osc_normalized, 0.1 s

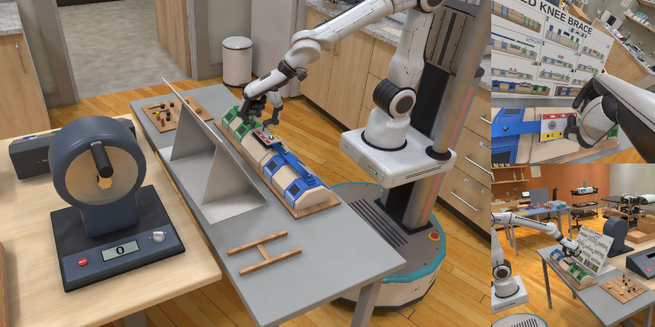R 570 -47 114, 4 11 -99, 89 -45 -1, 7, tips 24 46 155, 25 88 157, 9 62 105, -14 57 94, -30 55 85. Base. Camera 1107 1013 825, -34 -73 -59, -91 41 2

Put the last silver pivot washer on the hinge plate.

[0.058, -0.137, 0.004, -0.009, 0.009, 0.016, 0.90, 0.000, 0.000, 0.000, 0.000, 0.000, 0.000, 0.000, 0.000, 0.000, 0.000, 0.000, 0.000, 0.000, 0.000, 0.000, 0.000, 0.000, 0.000]
